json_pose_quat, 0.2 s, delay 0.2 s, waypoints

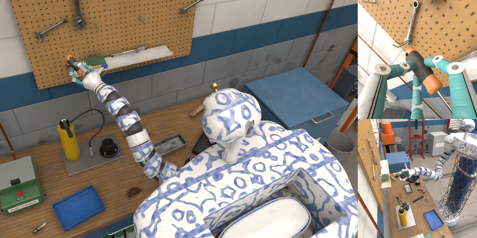R 912 220 638, 89 36 26, 33 -15 -93, 23, tips 0 -13 144, 21 10 145, -18 10 145. Camera -286 442 1487, 58 -40 -71, -50 -86 8
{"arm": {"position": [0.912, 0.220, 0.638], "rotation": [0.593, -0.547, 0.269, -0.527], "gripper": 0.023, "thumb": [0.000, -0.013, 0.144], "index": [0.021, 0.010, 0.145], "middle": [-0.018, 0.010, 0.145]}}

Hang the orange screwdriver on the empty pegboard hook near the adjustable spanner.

{"arm": {"position": [0.895, 0.222, 0.674], "rotation": [0.547, -0.637, 0.278, -0.466], "gripper": 0.007, "thumb": [0.001, -0.008, 0.141], "index": [-0.021, 0.000, 0.115], "middle": [0.021, 0.001, 0.118]}}
